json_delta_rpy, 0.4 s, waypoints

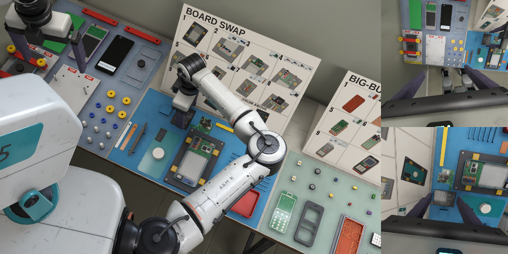R 508 -225 884, 0 0 -100, -97 24 0, 80. L 428 105 1168, 0 0 -100, 0 -100 0, 128. Base. Camera -85 -278 2031, 43 2 -90, 20 -98 7

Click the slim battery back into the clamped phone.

{"right": {"position": {"x": -1.0, "y": -0.1, "z": -17.9}, "rotation": {"roll": -0.1, "pitch": -0.1, "yaw": 0.0}}, "left": {"position": {"x": -0.1, "y": -0.3, "z": -0.4}}}
